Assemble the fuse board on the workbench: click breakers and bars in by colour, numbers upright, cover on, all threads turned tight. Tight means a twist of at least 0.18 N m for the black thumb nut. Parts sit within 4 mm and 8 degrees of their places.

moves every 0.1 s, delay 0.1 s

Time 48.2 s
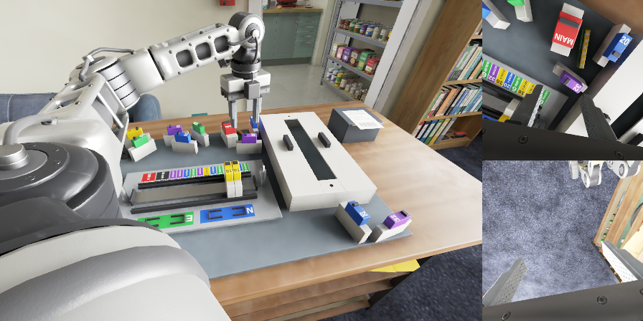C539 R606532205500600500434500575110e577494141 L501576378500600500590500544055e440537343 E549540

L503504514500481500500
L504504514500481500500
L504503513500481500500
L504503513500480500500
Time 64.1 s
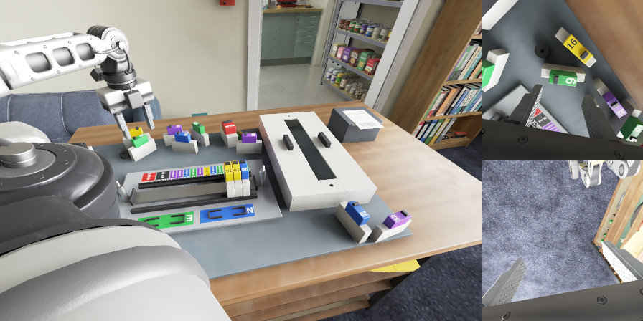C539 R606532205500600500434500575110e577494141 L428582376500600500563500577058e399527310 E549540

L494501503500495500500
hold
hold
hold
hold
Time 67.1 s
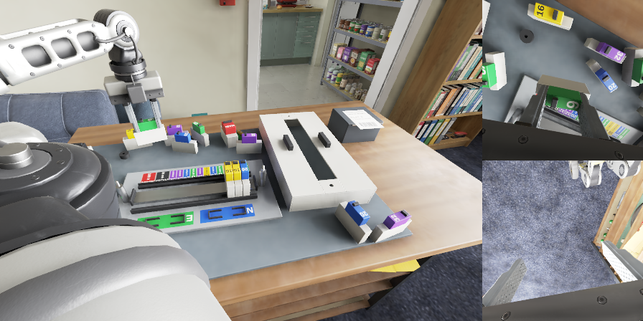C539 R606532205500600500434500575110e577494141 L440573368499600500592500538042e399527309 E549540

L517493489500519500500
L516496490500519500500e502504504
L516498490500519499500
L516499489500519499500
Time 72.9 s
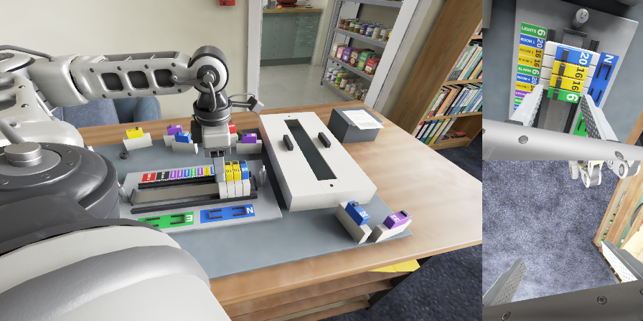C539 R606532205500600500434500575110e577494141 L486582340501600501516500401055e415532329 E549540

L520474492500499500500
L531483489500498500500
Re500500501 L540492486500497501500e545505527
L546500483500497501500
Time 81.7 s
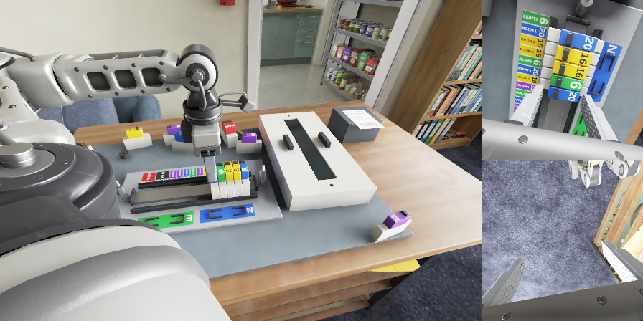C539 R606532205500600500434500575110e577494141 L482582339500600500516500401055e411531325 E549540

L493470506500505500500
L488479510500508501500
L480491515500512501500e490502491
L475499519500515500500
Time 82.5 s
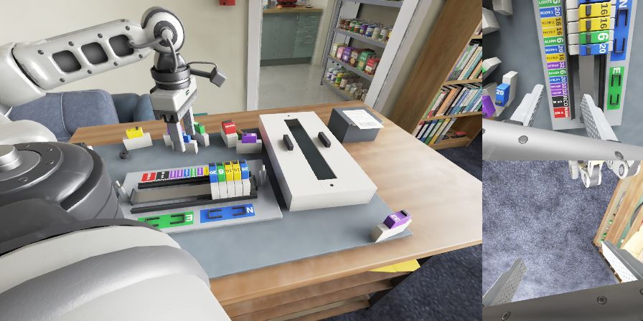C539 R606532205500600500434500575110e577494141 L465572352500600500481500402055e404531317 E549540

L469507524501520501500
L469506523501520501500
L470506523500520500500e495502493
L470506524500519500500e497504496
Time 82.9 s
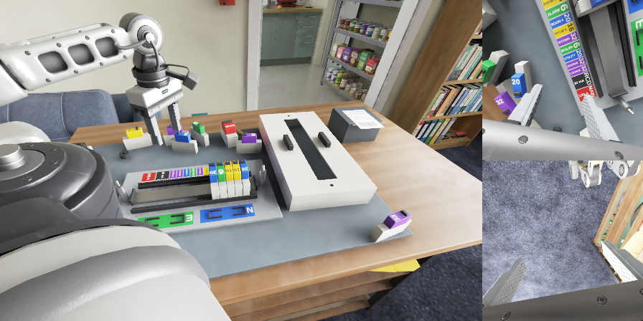C539 R606532205500600500434500575110e577494141 L452575362500600500454500411058e401530313 E549540

L469507524500519500500
L469507524500519500500
L469506524501520500500
L470506524501520501500
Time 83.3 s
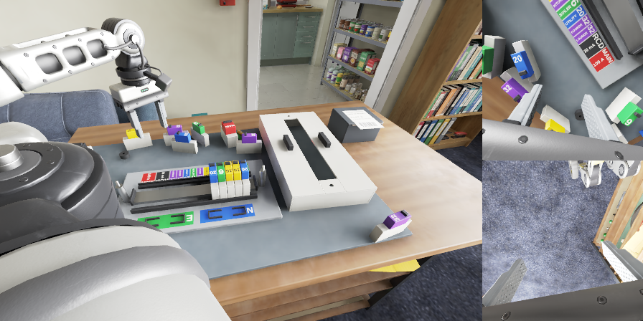C539 R606532205500600500434500575110e577494141 L439578372500600500431500428058e400530312 E549540

L469506523500520501500
L470506523500519500500
L472506522500518500500
L475506520501516500500
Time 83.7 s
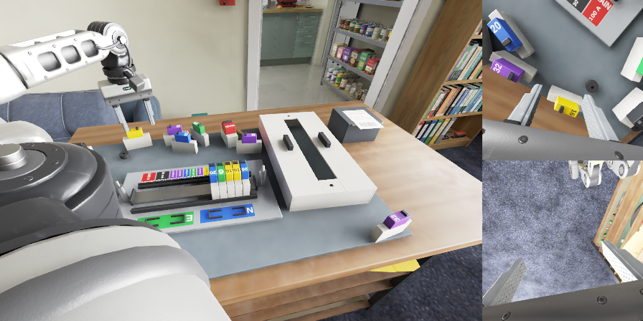C539 R606532205500600500434500575110e577494141 L427580381500600499415500447058e402530314 E549540

L481504515501512500500
L487502510501508501500
L494501505500504501500
hold
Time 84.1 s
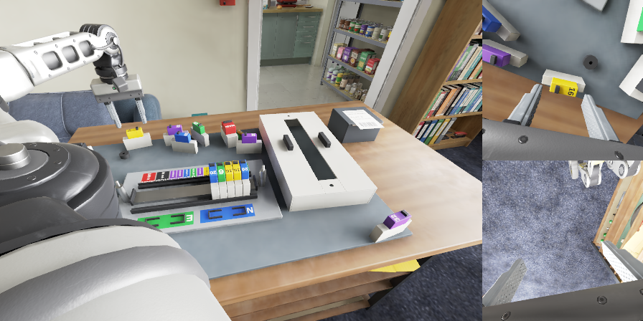C539 R606532205500600500434500575110e577494141 L418582388500600500407500464058e404530317 E549540

hold
hold
L500505500e499505499
L499512500501500500500e498504497
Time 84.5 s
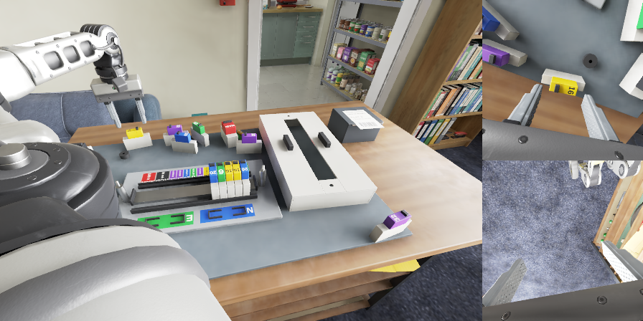C539 R606532205500600500434500575110e577494141 L418582388500600500407500464058e404530318 E549540

L500517500
L499519499
L500517500
L499512500
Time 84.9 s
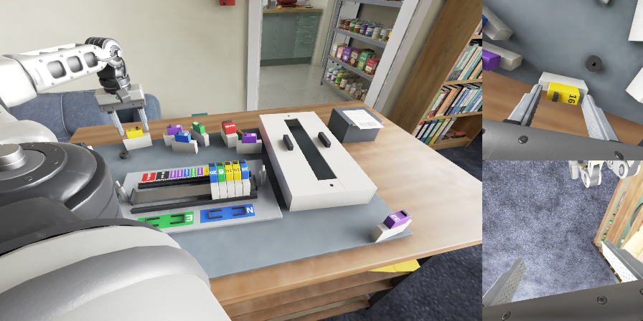C539 R606532205500600500434500575110e577494141 L418590388500600500407500464058e404531317 E549540

L500506500
hold
hold
L500500500500500499471
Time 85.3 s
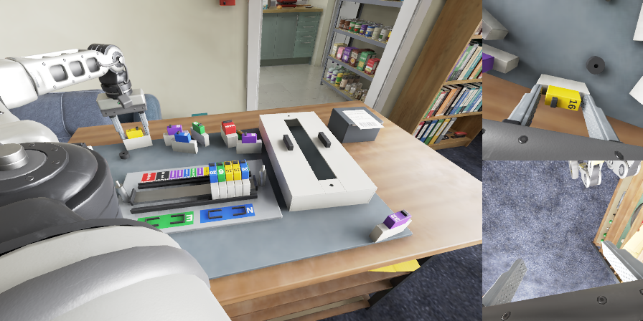C539 R606532205500600500434500575110e577494141 L418592388500600501407500464058e404531317 E549540

hold
L500500500500500500500
hold
L500499500
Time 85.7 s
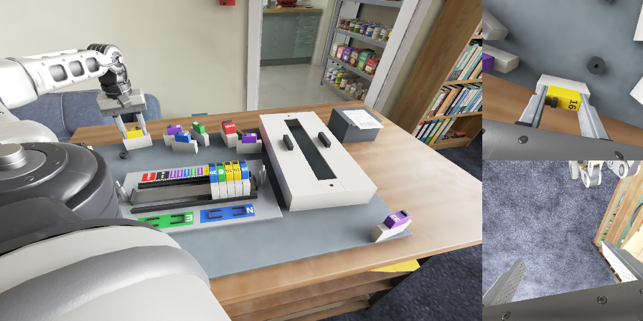C539 R606532205500600500434500575110e577494141 L418592388500600501407500464042e404531317 E549540

L501493499
L502485498500499500500
L507478493500495500500
L514474487500490500500
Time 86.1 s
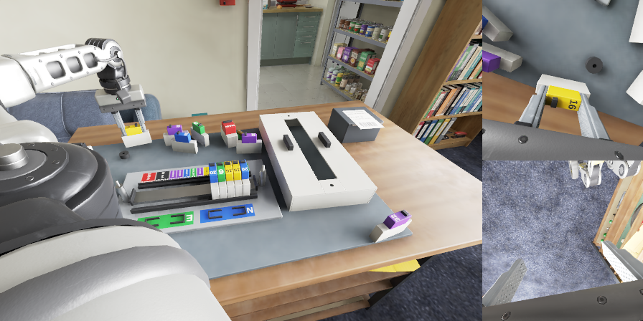C539 R606532205500600500434500575110e577494141 L419588387500600501407500463042e404531317 E549540

L521472482500486500500
L525472478500483500500e494500491
L527475476499481500500e495502492
L528480476499481499500
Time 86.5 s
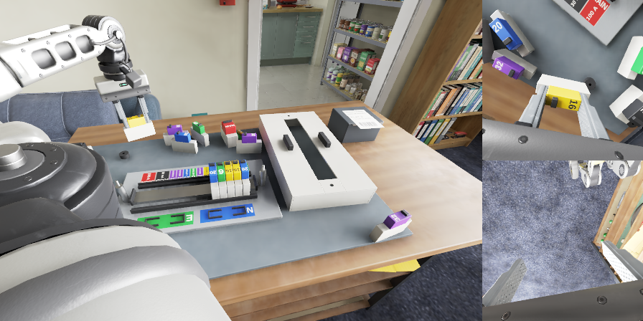C539 R606532205500600500434500575110e577494141 L428576379500600501417500444042e401530313 E549540

L528486476499481499500
L527491476500481500500
L528496477500481500500
L528498477500481499500
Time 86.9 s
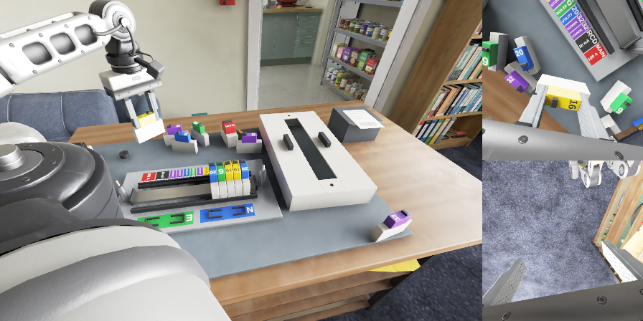C539 R606532205500600500434500575110e577494141 L438571370500600501433501425042e400529310 E549540

L528499477499481499500e500504501
L527499476499481499500
L527499476500481500500
L528499476500481500500
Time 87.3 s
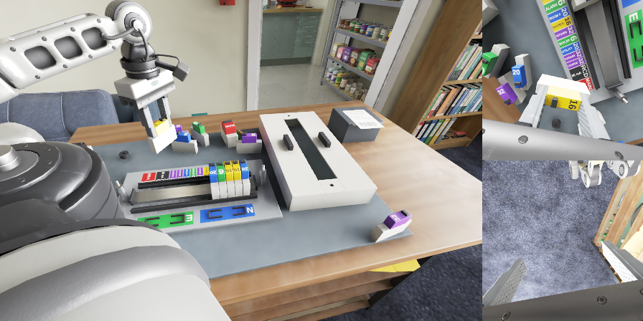C539 R606532205500600500434500575110e577494141 L450570360500600501456501410042e400530310 E549540

L528499476500481500500
L527499477499481500500
L527499477499481499500
L528499477500482499500
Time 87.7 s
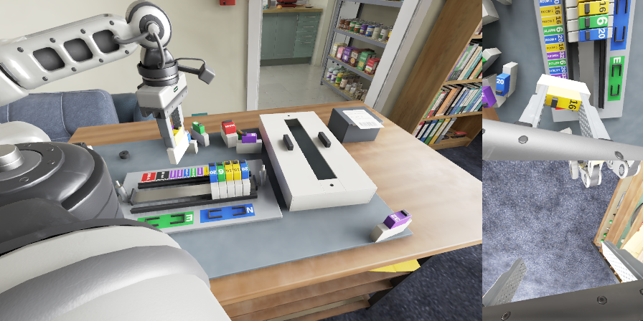C539 R606532205500600500434500575110e577494141 L463570349500600500486500401042e401530313 E549540

L526499478500483500500
L523499480500484500500
L517499485500487499500
L511499490500492499500
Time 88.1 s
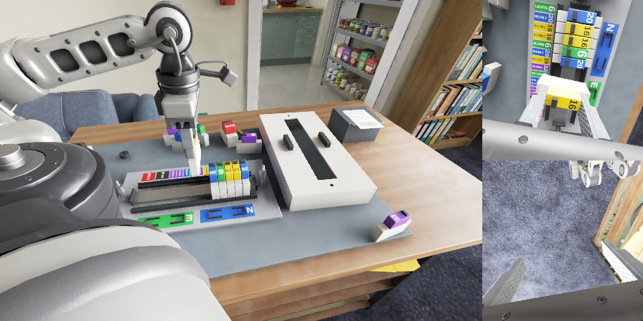C539 R606532205500600500434500575110e577494141 L474570340500600501510501401042e406530319 E549540

L505500495499496500500
hold
hold
hold
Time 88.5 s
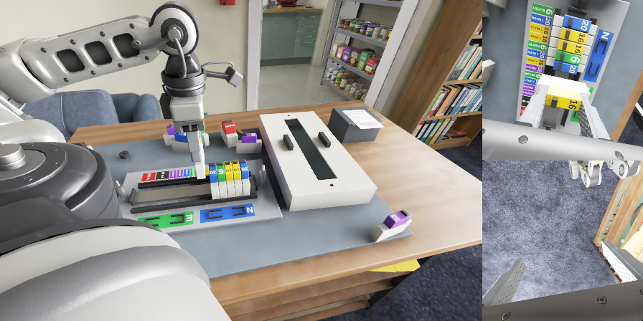C539 R606532205500600500434500575110e577494141 L476570338500600500516500401042e407530321 E549540

L501506501
L502515501
L503525501
L504531501
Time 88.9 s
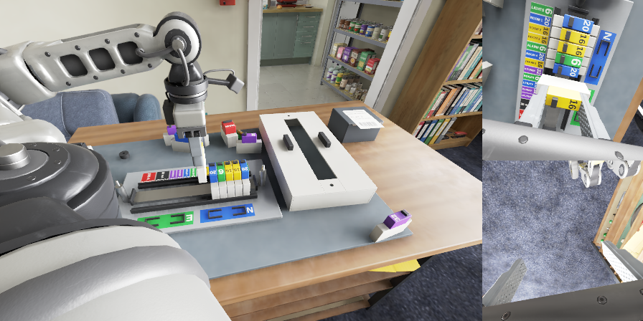C539 R606532205500600500434500575110e577494141 L476574338500600500516500401042e407530321 E549540

L503530501
L502525501
L501518500
L500512500
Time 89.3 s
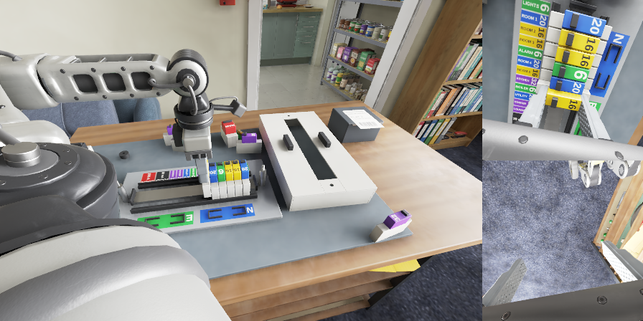C539 R606532205500600500434500575110e577494141 L477586339500600500516500401042e407530321 E549540

L500510500e500505501
L500513500e499505500
L500517501e501501501
L500519501500500500500
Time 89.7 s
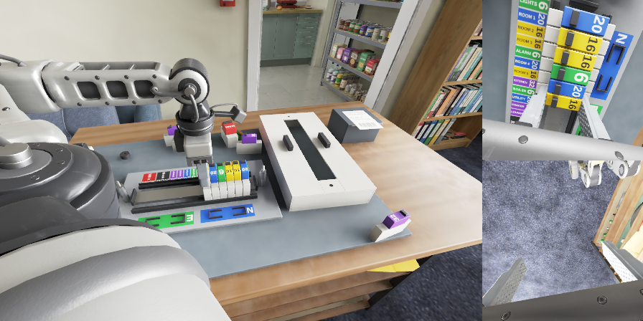C539 R606533205500600500434500575110e577494141 L478588339500600501516501401042e408531322 E549540

L500515501
L500509501
L500503501
L500497501
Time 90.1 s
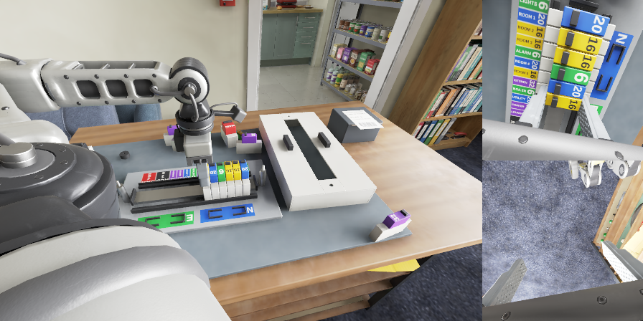C539 R606533205500600500434500575110e577494141 L477588339500600501516501401042e407530322 E549540

L500496501
hold
hold
hold
L500496501500500500513
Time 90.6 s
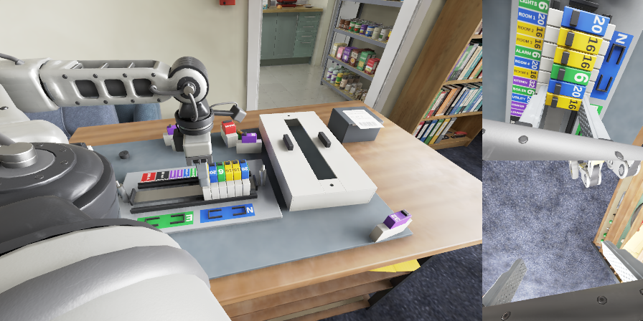C540 R606532205500600500434500575110e577494141 L477588338500600501516501401042e407530321 E549540

hold
hold
hold
L500496500
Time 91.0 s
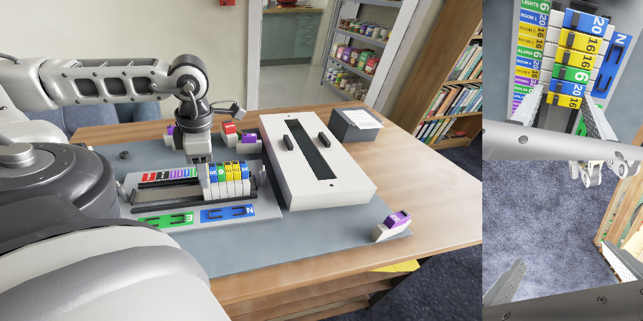C539 R606532205500600500434500575110e577494141 L477587339500600501516501401055e407530321 E549540

L500489499
L502480499500501500500
L504470499500502500500
L511468497500504500500
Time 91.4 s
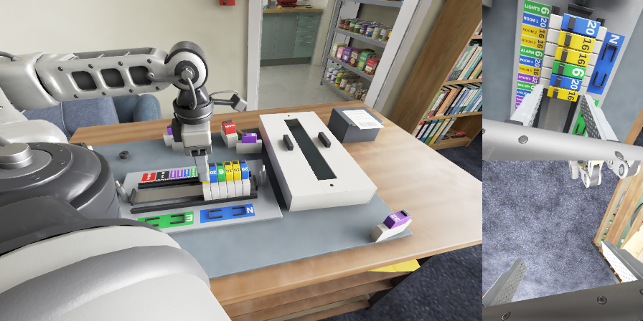C539 R606532205500600500434500575110e577494141 L478580338500600501515501401055e408530322 E549540

L520474494500508500500
L530484492500512500500
L539493490500516500500
L544499488500518500500
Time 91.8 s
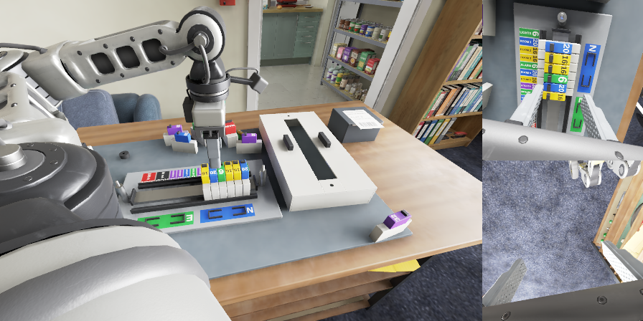C539 R606532205500600500434500575110e577494141 L488571336501600501501501400055e415532329 E549540

L546501487500519501500
L547503487500519500500e552505525
L546505487500519500500e550503520
L546506487500519500503
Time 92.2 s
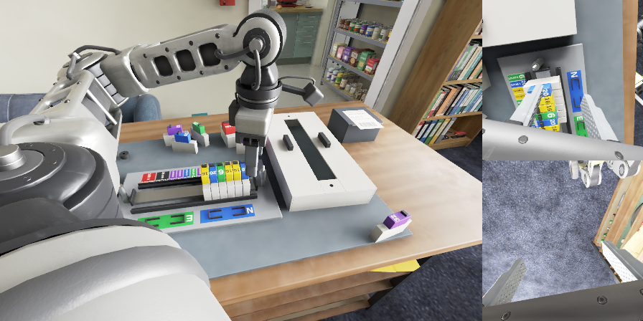C539 R606533205500600500434500575110e577494141 L507572330500600501473501404055e437536342 E549540

L546507487500519500500
L546508487499519499500
L546509487499519499500
L546508487500519500500e546499500
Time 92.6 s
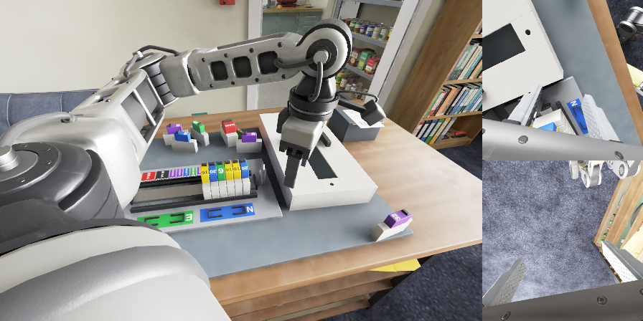C539 R606531205500600500434500575110e577493141 L527574325500600500447500415058e459536347 E549540

L546507487500519500500e545492497
L546507488500519499500
L546508488500519499500
L546508487500518499500
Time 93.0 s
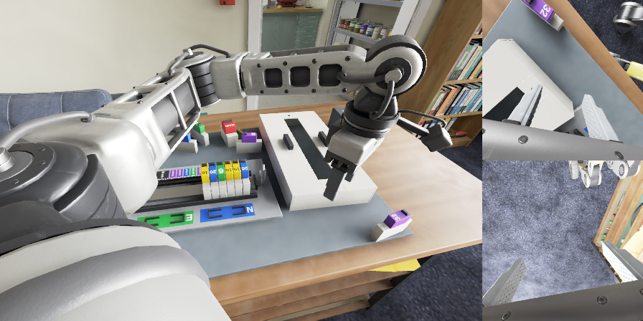C539 R606532205500600500434500575110e577493141 L547577319500600500425500433058e479536346 E549540

L546508487501518499500
L543507488501518499500
L538506490500516500500
L529505492500512500500
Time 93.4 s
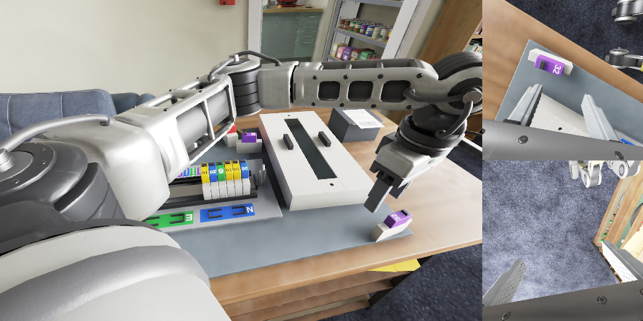C539 R606532205500600500434500575110e577493141 L566580314500600500410500455058e497536339 E549540

L520503495500508499500
L511501497500504499500
hold
L501500500
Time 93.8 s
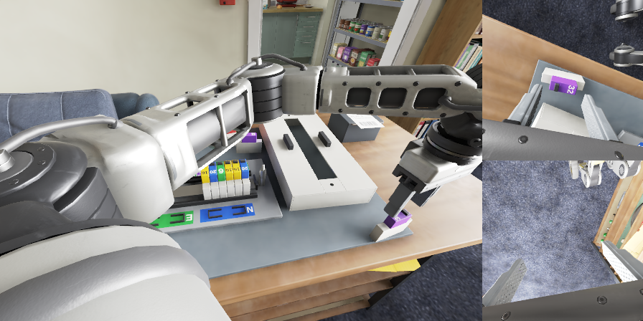C539 R606532205500600500434500575110e577493141 L573582312500600500406500465058e506536334 E549540

hold
hold
L500506500
L500512500
L500518500500501500500
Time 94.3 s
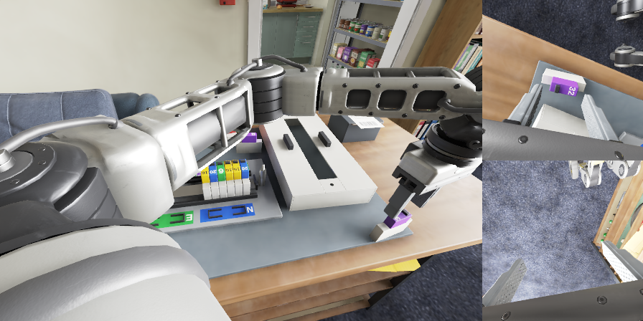C539 R606532205500600500434500575110e577493141 L574583312500600500406500465058e506537334 E549540

L499520500
L499517499
L500512499
L500507500
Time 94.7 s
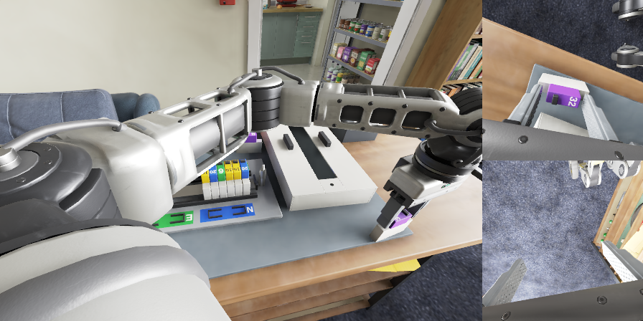C539 R606532205500600500434500575110e577493141 L573591312500600500406500466058e505540334 E549540

hold
hold
L500500500500500500471
hold
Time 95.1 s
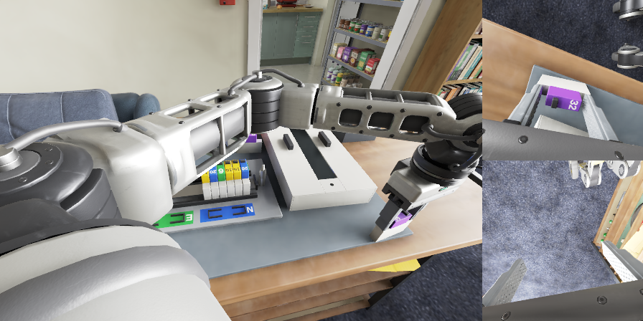C539 R606532205500600500434500575110e577493141 L573592312500600500406500466057e505541334 E549540

hold
L500500500
L500499500
L497493501500499500500
L494485502500497500500
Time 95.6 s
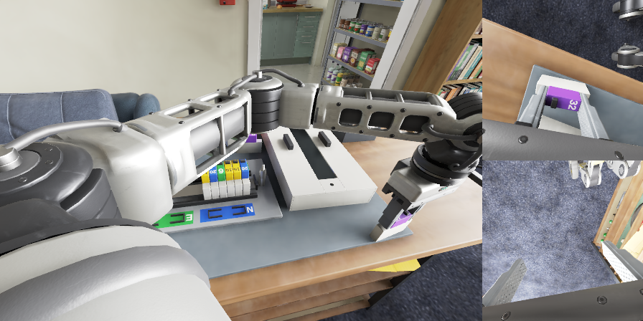C539 R606532205500600500434500575110e577493141 L573591312500600500406500466042e505541334 E549540

L485477504500494500500
L475472506500491500500
L466468508499487500500
L460467511499484500500
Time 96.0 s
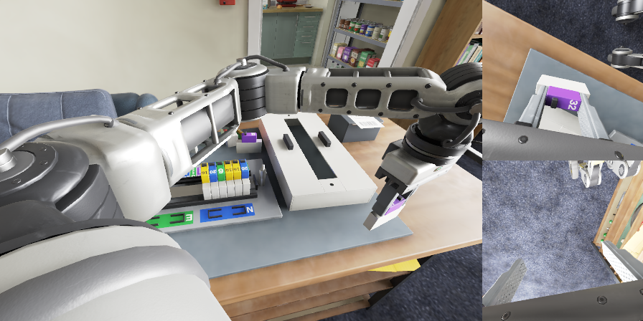C539 R606532205500600500434500575110e577493141 L565581314501600500410501456042e500537338 E549540

L455472512500482500500e460484516
L451479512500481501500e453480515
L449487513500481501500
L449493513500481501500
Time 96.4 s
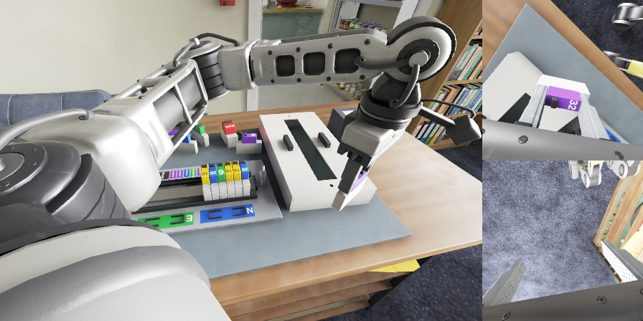C539 R606533205500600500434500575110e577494141 L546571319501600500425501434042e483531345 E549540

L449496513499480501500
L450496513499480500500
L450496513500480500500
L450496513500480501500
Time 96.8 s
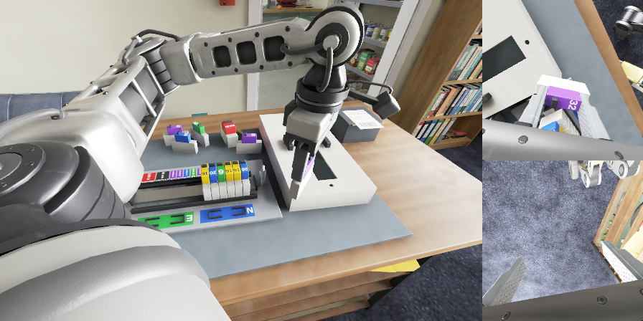C539 R606532205500600500434500575110e577494141 L524569324501600500447501415042e460531347 E549540

L449496513500481501500
L449497513500481501500
L450497512500480500500
L450498512499480500500
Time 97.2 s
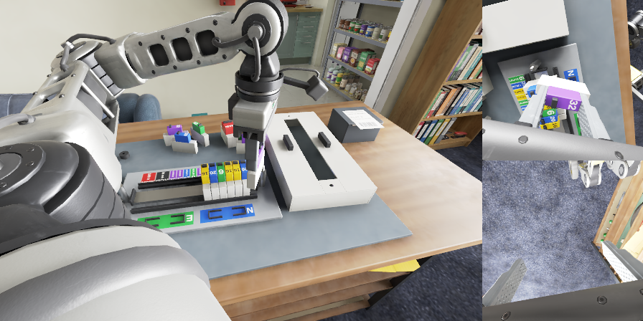C539 R606532205500600500434500575110e577494141 L503568330501600500474501403042e437531342 E549540

L450499513499481501500
L451500513500481501500
L457502511500483501500
L464504509500486500500
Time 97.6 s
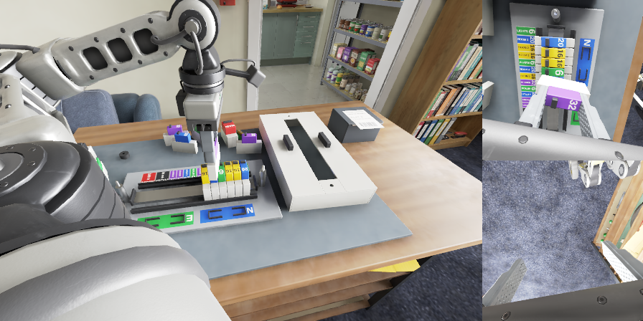C539 R606532205500600500434500575110e577494141 L482567335501600500503500400042e415532329 E549540

L474506507500490500500
L484507504500494500500
L493504502
hold
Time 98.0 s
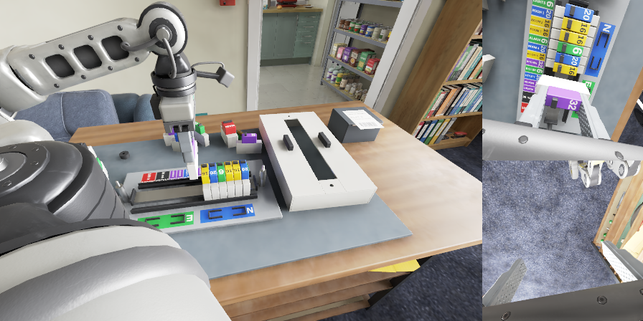C539 R606532205500600500434500575110e577494141 L472570337501600500515499401042e405533318 E549540

hold
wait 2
L501507500
L502516500501499500500
L502525500
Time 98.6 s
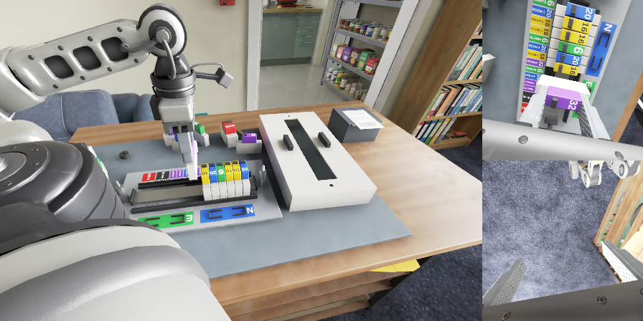C539 R606532205500600500434500575110e577494141 L472570338501600500515500401042e404533318 E549540

L503530500e499501499
L503529500e500502500
L503524501
L501518500
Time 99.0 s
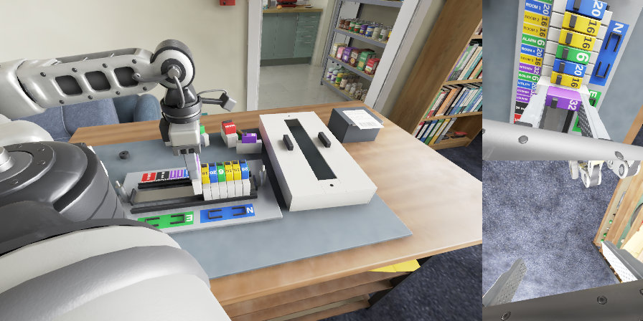C539 R606532205500600500434500575110e577494141 L473581338500600500516500401042e404533317 E549540

L500513500
L500511500
L500512501
L500517501
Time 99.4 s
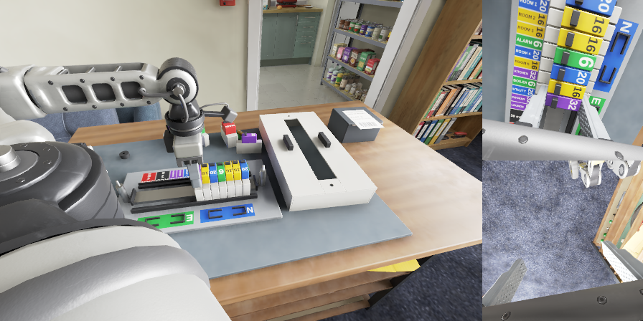C539 R606532205500600500434500575110e577494141 L473588338500600500516500401042e404532318 E549540

L500520501
L500516501
L500510501
L500503501
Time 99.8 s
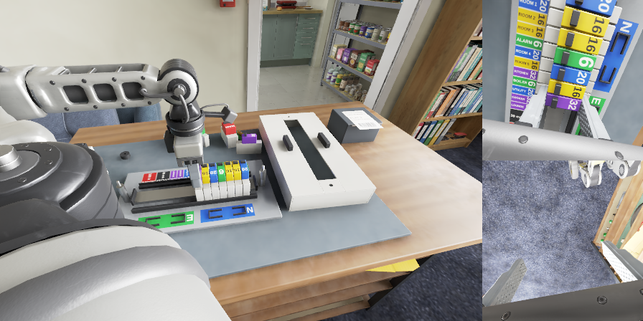C539 R606533205500600500434500575110e577494142 L473588338500600500516500401042e404532318 E549540

L500498501
L500497501
hold
hold
